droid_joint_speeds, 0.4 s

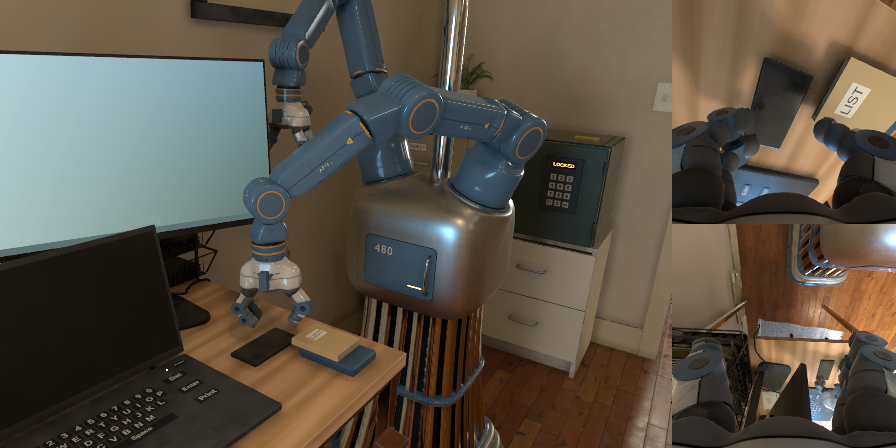R joints 15 -10 6 139 -25 50 -82, 267 -262 300, 0 0 -100, 0 100 0, 115, tips 0 -72 116, 15 70 117, -15 70 117. L joints -20 80 -1 56 -24 56 -31, 565 -52 62, -3 6 -100, -40 91 6, 52, tips 0 39 110, 15 -36 111, -15 -36 111. Torso joints 181. Camera 1251 526 519, -80 -52 -30, -56 83 4

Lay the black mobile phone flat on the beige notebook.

[0.00, 0.00, 0.00, 0.00, 0.00, 0.00, 0.00, 0.00, 0.000, 0.000, 0.000, 0.000, 0.000, 0.000, 0.000, 0.000, 0.000, -0.04, 0.28, 0.15, -0.54, -0.18, 0.29, -0.86, 0.59, 0.000, 0.005, 0.003, 0.000, -0.002, 0.003, 0.000, -0.002, 0.002, 0.000]
